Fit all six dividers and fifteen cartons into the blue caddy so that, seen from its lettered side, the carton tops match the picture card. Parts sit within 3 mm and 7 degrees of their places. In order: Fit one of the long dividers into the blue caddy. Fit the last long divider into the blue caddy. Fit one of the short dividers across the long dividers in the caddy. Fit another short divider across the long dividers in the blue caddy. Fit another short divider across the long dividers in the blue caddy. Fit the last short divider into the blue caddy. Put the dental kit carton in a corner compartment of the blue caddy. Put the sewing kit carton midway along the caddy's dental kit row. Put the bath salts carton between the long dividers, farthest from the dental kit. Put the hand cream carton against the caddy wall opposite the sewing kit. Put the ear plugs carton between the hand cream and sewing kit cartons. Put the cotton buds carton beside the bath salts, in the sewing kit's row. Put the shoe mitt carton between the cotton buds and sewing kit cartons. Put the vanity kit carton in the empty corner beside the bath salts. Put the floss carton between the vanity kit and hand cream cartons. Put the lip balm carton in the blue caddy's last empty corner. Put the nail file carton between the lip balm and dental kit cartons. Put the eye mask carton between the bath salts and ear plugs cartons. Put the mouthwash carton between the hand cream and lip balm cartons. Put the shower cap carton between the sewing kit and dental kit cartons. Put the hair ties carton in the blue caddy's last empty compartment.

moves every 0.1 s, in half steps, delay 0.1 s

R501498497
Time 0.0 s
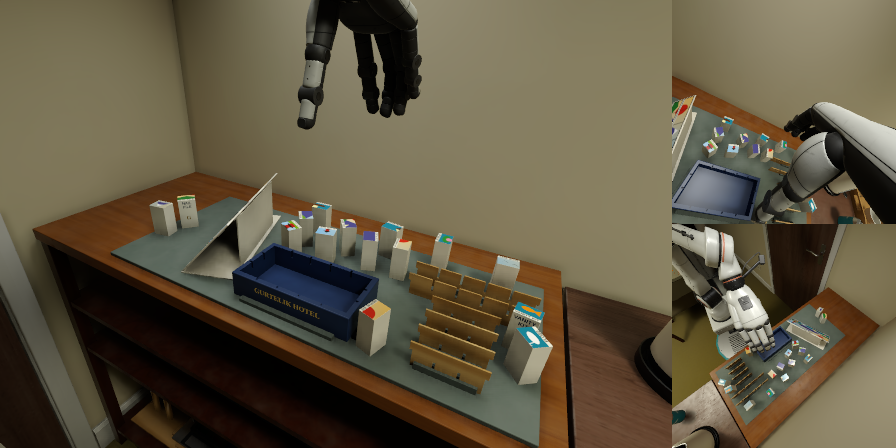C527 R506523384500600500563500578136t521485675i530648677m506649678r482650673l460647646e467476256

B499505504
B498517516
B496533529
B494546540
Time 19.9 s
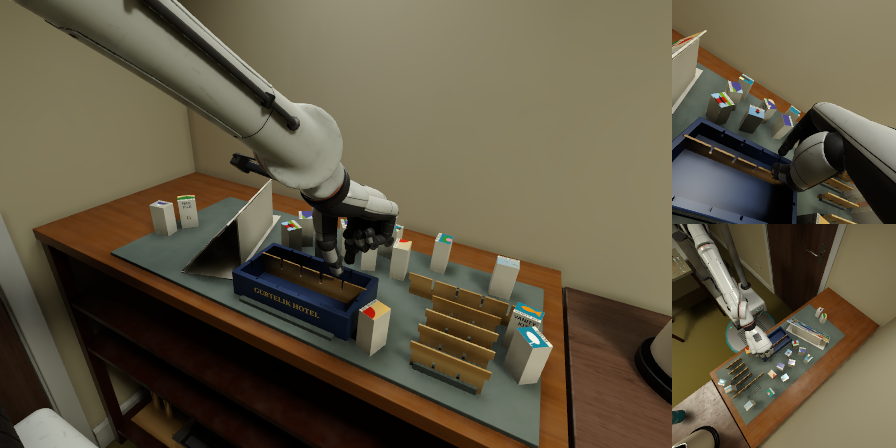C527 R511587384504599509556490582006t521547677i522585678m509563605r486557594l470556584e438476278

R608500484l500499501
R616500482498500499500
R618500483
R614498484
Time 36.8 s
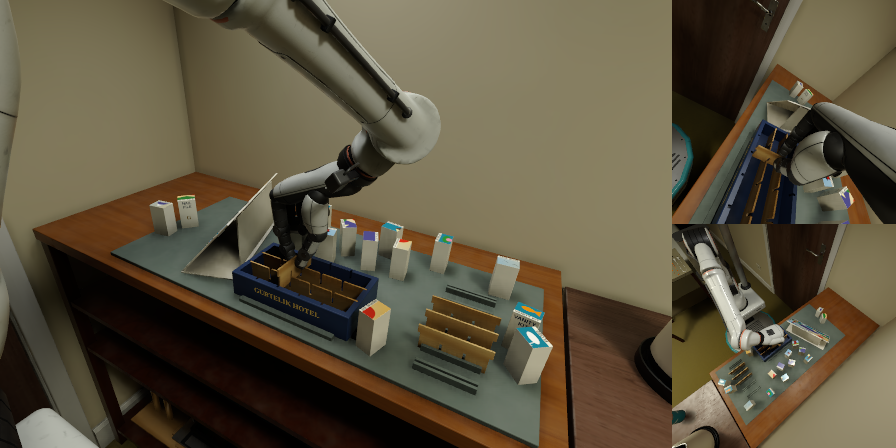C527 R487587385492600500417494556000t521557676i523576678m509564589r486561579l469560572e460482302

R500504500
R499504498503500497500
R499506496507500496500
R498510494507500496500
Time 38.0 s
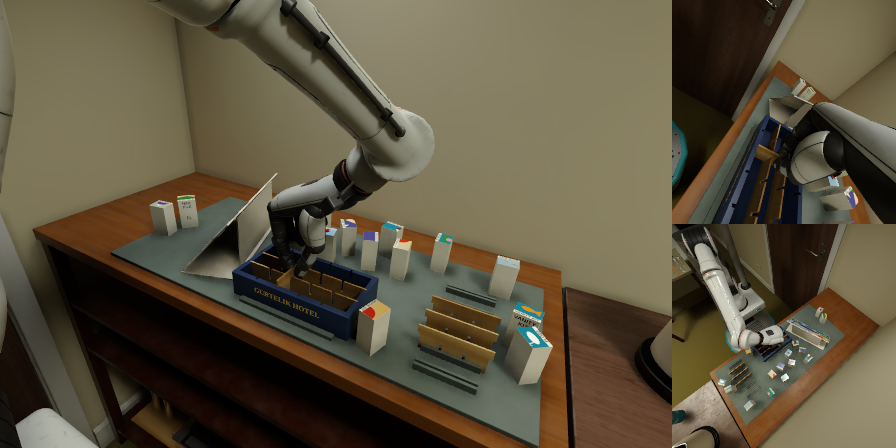C527 R487591385495600504417493556000t522557676i523576678m509564589r486561579l469560572e460481301

R501510498t501510497i502490497
R501514498t500503499i500497499
R501512498t500499500i500501500
R499506498t500499500
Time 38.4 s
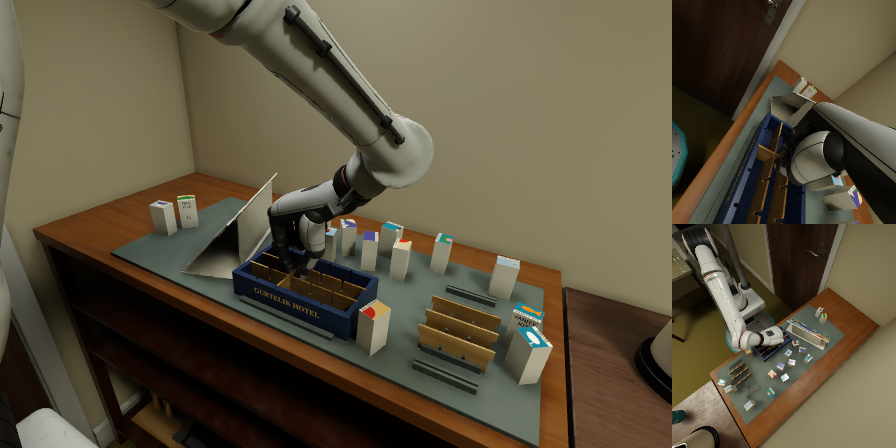C527 R487594385494600504417493555000t521557676i523577678m509564589r486561579l469560572e460482302

Rt500498500i500502500
Rt500498500i499502500
Rt500497500i499504500
hold
Rt500497500m500501504r500499502l500499502
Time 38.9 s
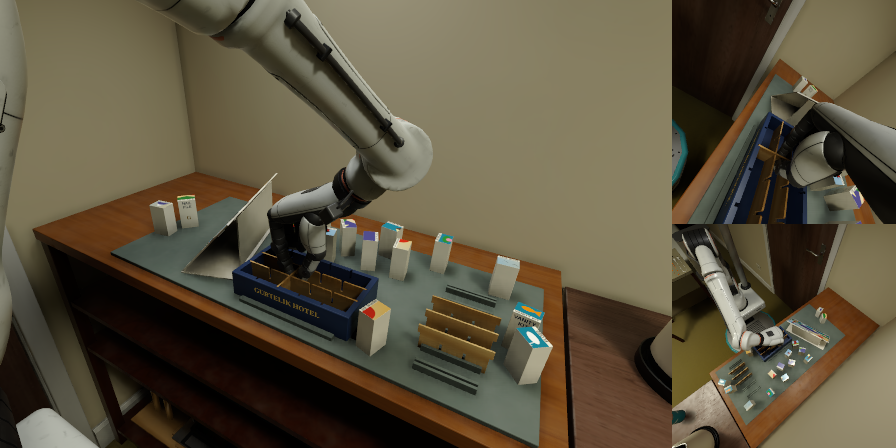C527 R487595385495600504417493555000t521554676i523579678m509564589r486561579l469560572e461482302

R499496498i499502500m500498509r500497509l501497507
R500486500t500498500i500502500m500499506r500498507l501498505
R502472499t500497500i499503500m499498509l501498508
R501454498t500496500i499503500m499499507r500497505l501499506
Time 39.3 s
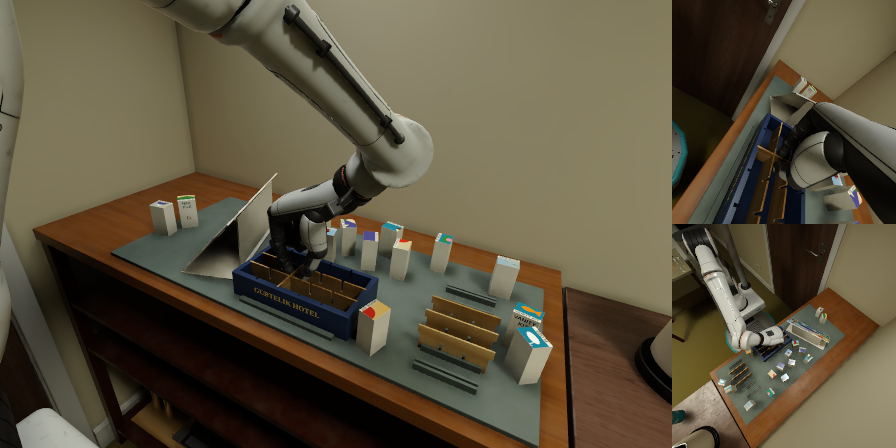C527 R487593385495600504417493556001t521551676i522583678m510563597r486558586l469557577e460482302

R505446496500504500500m499499507r500497505l501499506
R525458492500516500500i500501500
R548480487500530500500m500500502r500500502
R571494480501544502500r500501502
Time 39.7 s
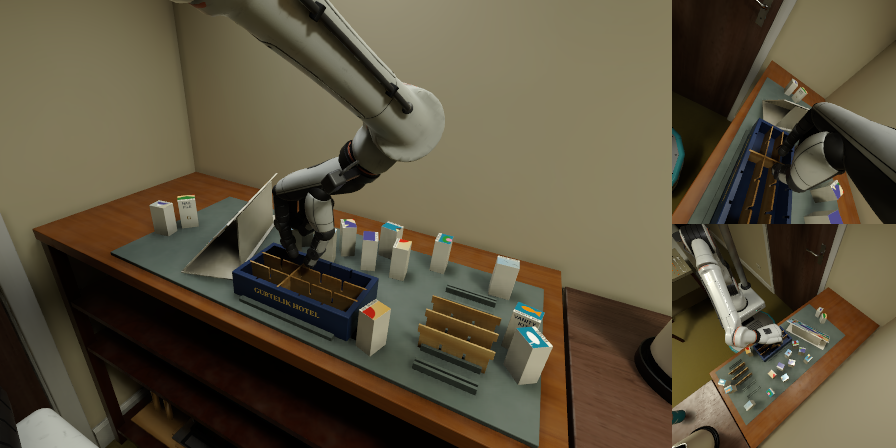C527 R491584384495600505422493562005t521547676i522586678m509562604r486556591l470556584e457480298

R589498475500556500500m500500501
R598498472500560500500r500501502
R598498472500562500500
R599500474499562498500
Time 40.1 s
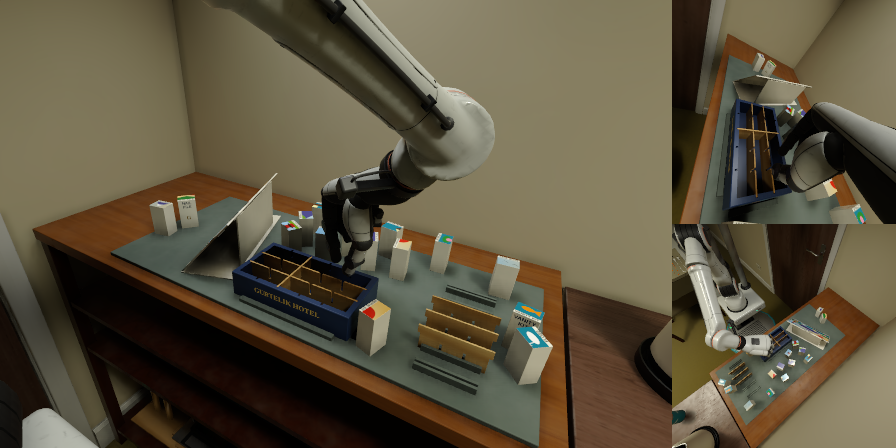C527 R510583379496600506453492588005t521547676i522586678m509562605r486557593l470556584e458479293

R599498474499562496500
R597498475499562496500
R597498475501562496500
R597500475501562496500
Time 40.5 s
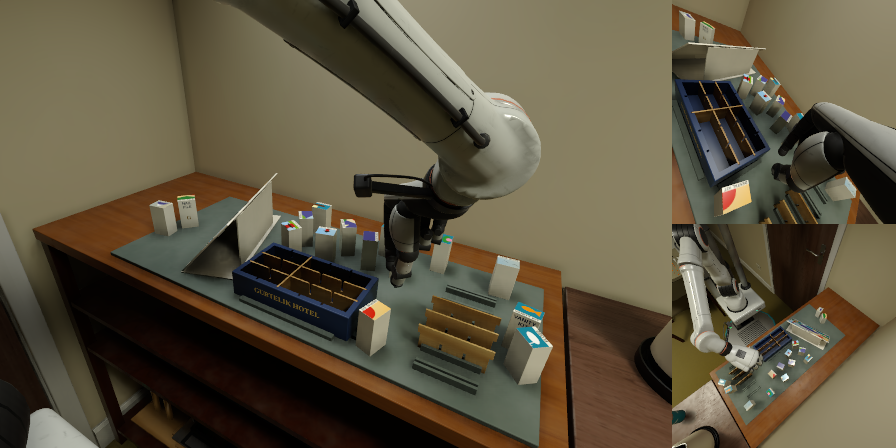C527 R531583374498600507498493600005t521547676i522586678m509562605r486557594l470556584e458479290

R595500475501560496500
R593506476499558496500
R585512478499554496500
R562516485501540496500
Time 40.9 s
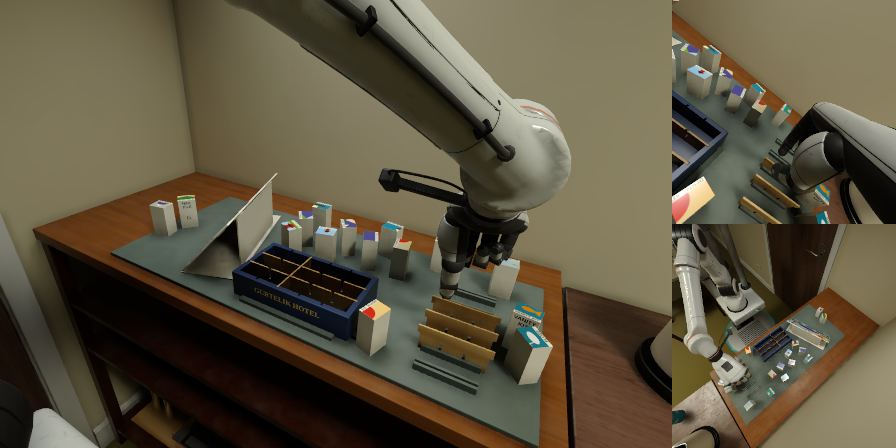C527 R552584369501600506541494591005t521547676i522586678m509562605r486557594l470556584e460479289

R539514490501526496500
R517508495499514496500
hold
R498498501499500496500
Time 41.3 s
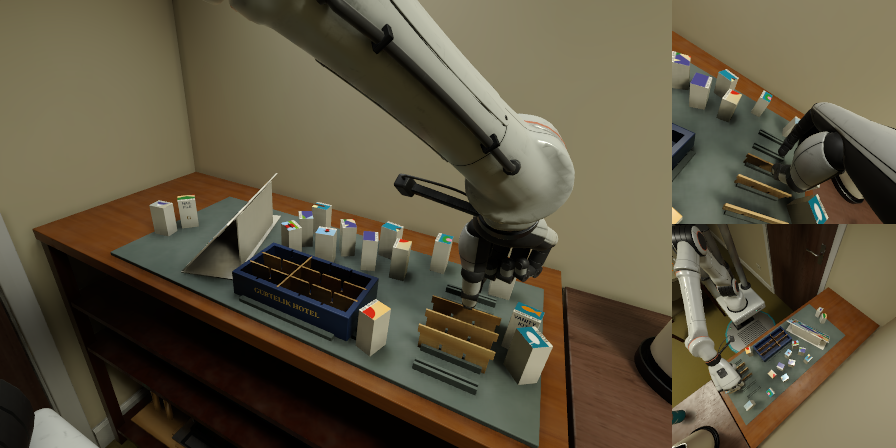C527 R560587367502600506556493583005t521547676i522586678m509562605r486557594l470556584e462480291

hold
hold
hold
R498510499
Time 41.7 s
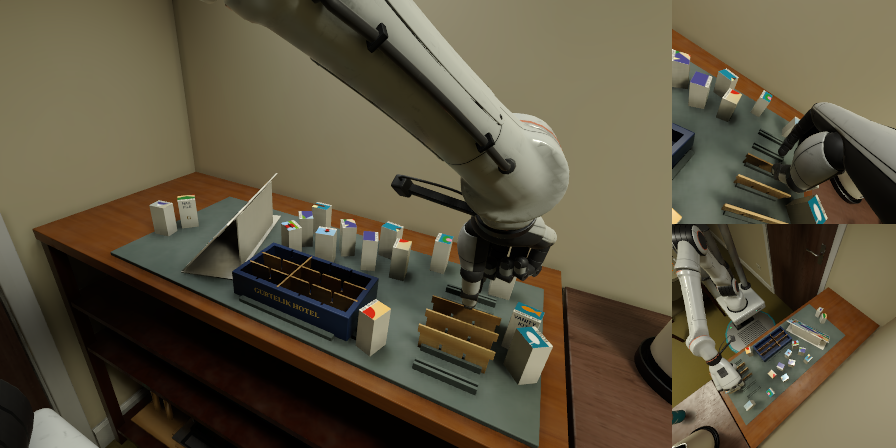C527 R560587368504600506555493583005t521547676i522586678m509562605r486557594l470556584e462480290

R498520499
R498532499
R498536499t500502500i500498500
R499528498t500504500i500496500
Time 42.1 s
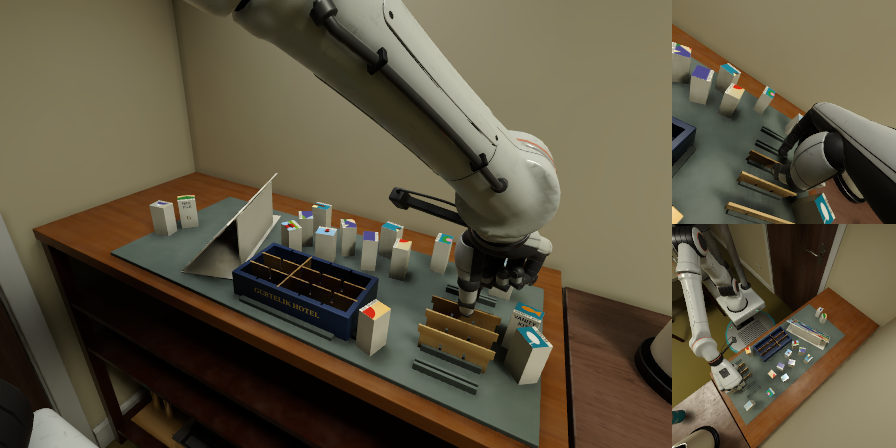C527 R560591368504600506555493583005t521547676i522586678m509562605r486557594l470556584e463480291

R499514498i500496500
Rt500504500i500496500
Rt500503500i500496500
Rt500503500i500495500
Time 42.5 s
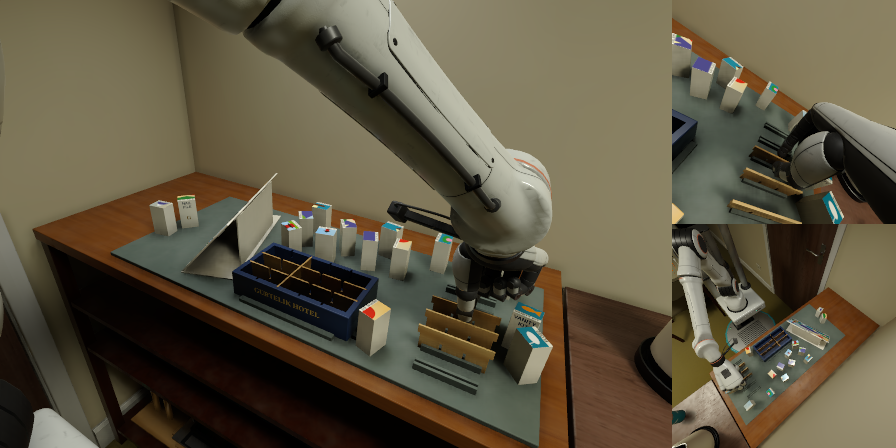C527 R560595367504600506555493583000t521552676i523581678m509562605r486557594l470556584e465481292

Rt500503500i501495500
Rt500503500i501495500
Rt500504500
Rt500502499i500497499
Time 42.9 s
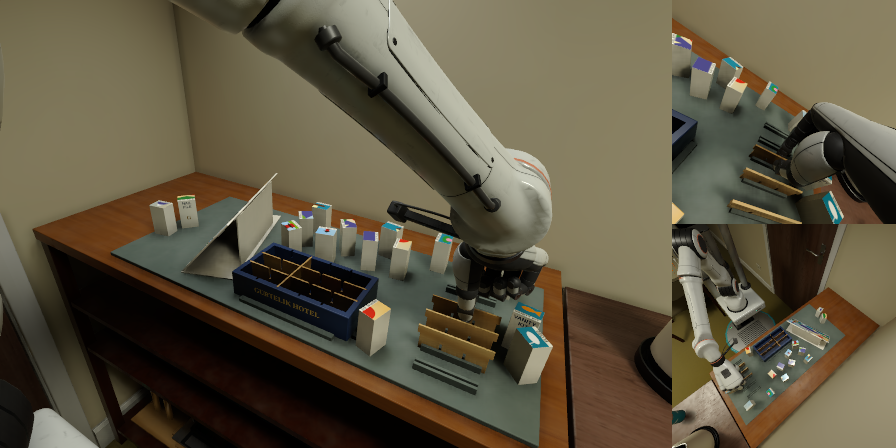C527 R560595367504600506555493583000t521554677i523576679m509562605r486557594l470556584e465481292

Rt501507498i501492497m500500497r500501497l500500498
Rt501512495i502487494m500500495r500500496l501500496
Rt502514495i503486494r500500496
R500484500i502486495m500500495r500500496l501501496
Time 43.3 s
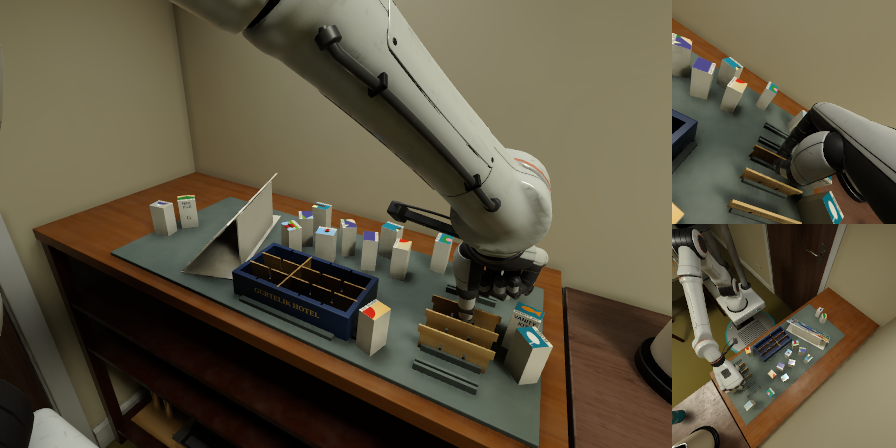C527 R560595367504600506555493583000t521555676i523574678m509562603r486557591l470556582e465481292

R498466501500498500500m500500496r500500496l501501496
R486442502500492500500t501513496m500500496r500500496
R472428504500482500500m500500496r500501496l500501497
R450438509500464500500m500500496r499501496l500501497
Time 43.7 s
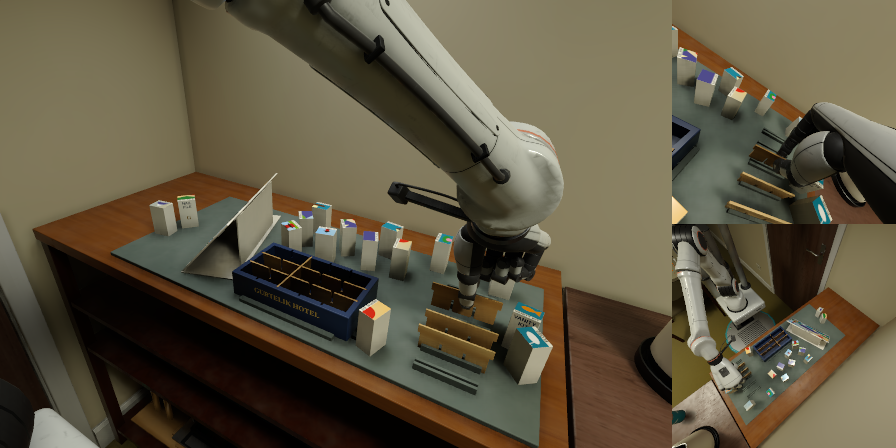C527 R558587368504600506552493585000t521555676i523574678m509562597r486557586l470557577e462480291

R429462513501448502500m500500496r499501496l500501497
R415482515501440502500m500500496r499501497l500501497
R413494516501436502500
R407500518501434502500m500501497r500502498l500501498
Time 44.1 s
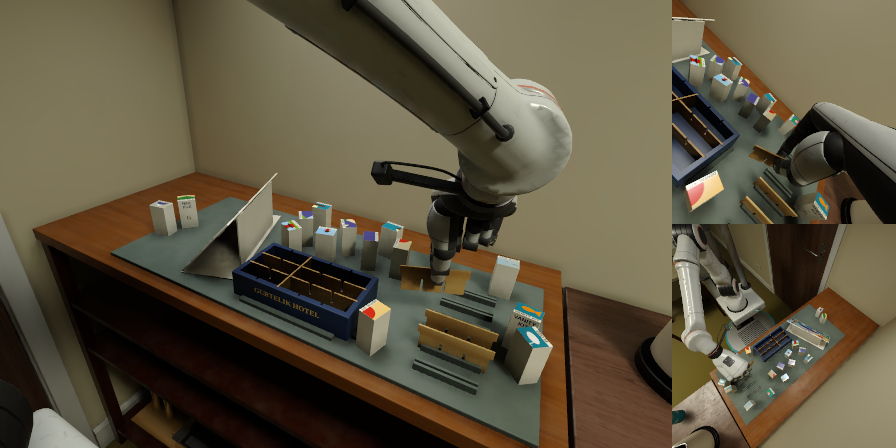C527 R542579371502600507516493598000t521555676i523574678m509562591r486558581l469558573e457478288

R408500520499434504500
R409500517499434504500
R412500519499434504500m500501499r499502499
R410502519499436504500
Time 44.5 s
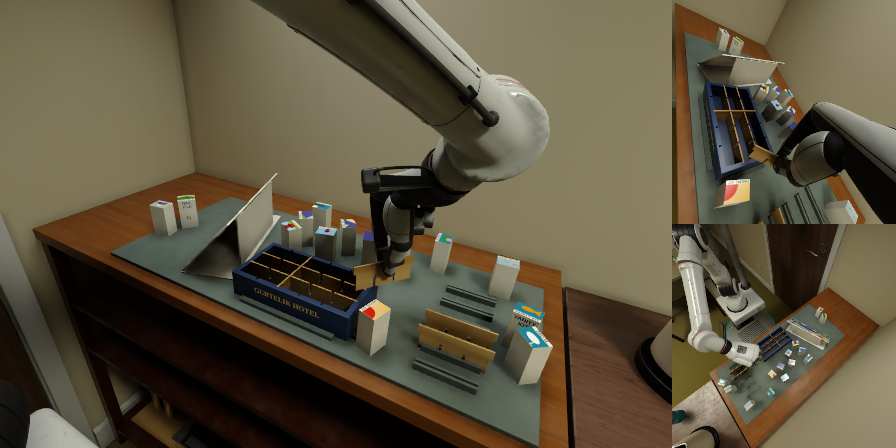C527 R522579374500600507467494594000t521555676i523574678m509563589r486560580l469559572e458479290

R410500519499436504500
R413500516499438504500
R417502517499442504500
R437502513499456504500
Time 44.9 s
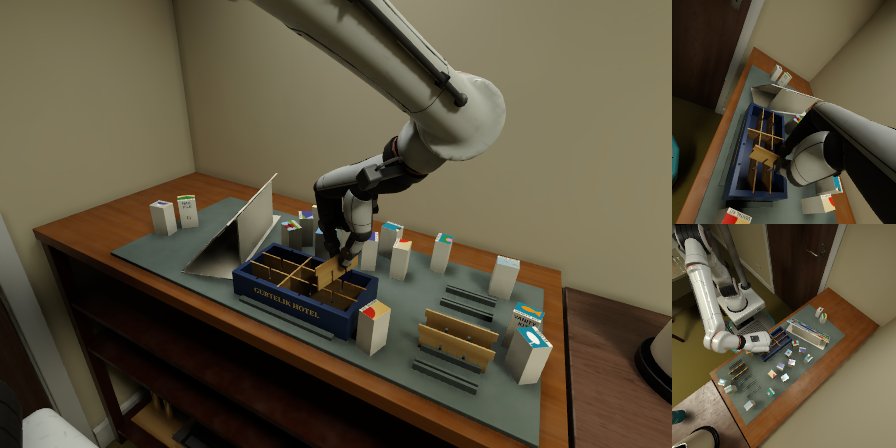C527 R504580378497600505428494570000t521555676i523574678m509564589r485561580l469559572e459480295

R461500508499472502500
R482498501499486502500
hold
R499500498
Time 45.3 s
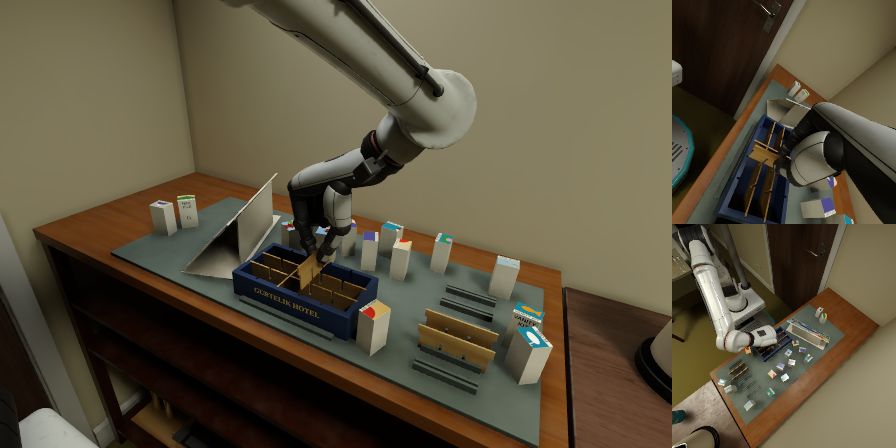C527 R496580380495600503417494555000t521555676i523574678m509564589r485561580l469559572e460480298

R500500500501500502500
R500498500501500504500
R502496506497500509500
R505498511494502514500
